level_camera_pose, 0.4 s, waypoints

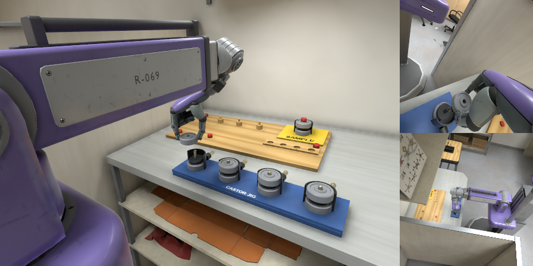R -52 254 596, 0 100 1, -99 0 11, 22, tips 15 16 122, 15 73 123, 7 32 70, -8 29 64, -17 31 57. Base. Camera 365, -3 39 92, 100 7 0
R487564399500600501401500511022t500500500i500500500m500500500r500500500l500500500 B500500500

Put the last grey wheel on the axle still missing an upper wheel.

R488565399501600500401500512007t502523495i502478495r500500499l501499502
